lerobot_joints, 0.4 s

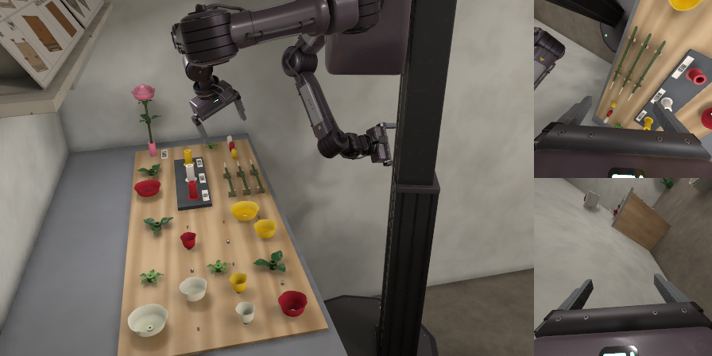R joints 37 13 -142 81 -79 14 -167, -102 -291 883, -82 -55 -18, -21 57 -79, 110. L joints 83 36 -97 104 -66 9 110, 409 37 1058, -17 -34 -92, 71 61 -36, 110. Torso joints 905. Base. Camera 71 1252 1552, 16 -87 -46, -99 -16 -4
{"right_j1.pos": 36.5, "right_j2.pos": 13.3, "right_j3.pos": -141.9, "right_j4.pos": 81.3, "right_j5.pos": -78.7, "right_j6.pos": 13.9, "right_j7.pos": -166.9, "right_grip.pos": 100, "left_j1.pos": 83.4, "left_j2.pos": 35.8, "left_j3.pos": -97.2, "left_j4.pos": 103.8, "left_j5.pos": -65.7, "left_j6.pos": 9.0, "left_j7.pos": 110.0, "left_grip.pos": 100, "t1.pos": 904.6, "forward.pos": 0.0, "left.pos": 0.0, "turn_left.pos": 0.0}

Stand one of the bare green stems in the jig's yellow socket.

{"right_j1.pos": 36.5, "right_j2.pos": 13.3, "right_j3.pos": -141.9, "right_j4.pos": 81.2, "right_j5.pos": -78.7, "right_j6.pos": 13.9, "right_j7.pos": -166.9, "right_grip.pos": 100, "left_j1.pos": 94.1, "left_j2.pos": 24.5, "left_j3.pos": -110.2, "left_j4.pos": 104.8, "left_j5.pos": -63.7, "left_j6.pos": 5.9, "left_j7.pos": 108.8, "left_grip.pos": 100, "t1.pos": 905.1, "forward.pos": -0.2, "left.pos": 0.0, "turn_left.pos": 0.0}
